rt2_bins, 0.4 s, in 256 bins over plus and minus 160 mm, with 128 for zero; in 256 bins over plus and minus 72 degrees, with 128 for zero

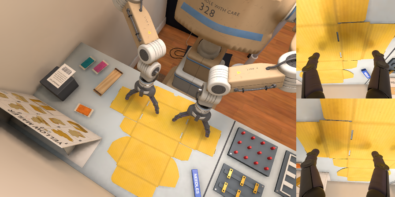R 504 -133 43, 28 2 -96, -8 100 0, 126, tips 0 -78 144, 0 78 145. L 486 105 43, 27 2 -96, -7 100 0, 126, tips 0 78 144, 0 -78 145. Base. Camera 784 57 873, -35 -20 -91, -51 86 1

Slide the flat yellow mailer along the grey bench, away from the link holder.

0 128 128 105 128 128 128 0 128 128 128 128 128 128 128 129 106 128 128 128 0 128 128 128 128 128 128 128 128 128
